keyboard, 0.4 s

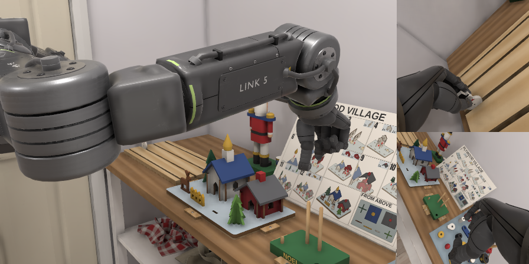R 166 233 617, 0 100 0, 56 0 83, 24, tips 13 14 91, 14 65 91, 5 36 62, -9 34 55, -18 33 50. L -223 460 1587, 3 100 2, -84 4 -54, 3, tips 13 -30 105, 20 -46 106, 5 -46 105, -8 -34 55, -18 -33 50. Base. Camera 1280, -1 27 96, 100 4 0

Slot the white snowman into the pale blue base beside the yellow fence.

L> d1 r5 x3 thumb 1 -10 -4 index -2 5 -2 middle -1 5 -3 ring 0 0 -2 little 0 0 -3
